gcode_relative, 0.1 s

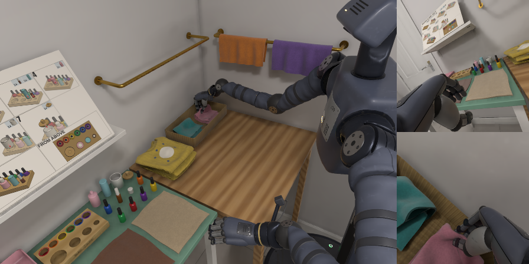R 665 -551 52, 19 -10 -98, 95 -22 20, 3, tips 20 32 125, 27 49 125, 4 49 126, -13 47 121, -28 49 110. L 414 252 101, 50 -22 -84, -86 -7 -50, 34, tips 15 -22 124, 21 -71 125, 4 -71 125, -12 -72 122, -28 -74 109. Base. Camera 315 762 858, 22 -79 -58, -97 -21 -8

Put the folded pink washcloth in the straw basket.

T1 G91 G1 X1.0 Y-1.3 Z-3.4 A0.1 B-0.7 C0.4 S0.0
T2 G91 G1 X0.0 Y0.0 Z0.0 A0.0 B0.0 C0.0 S33.7
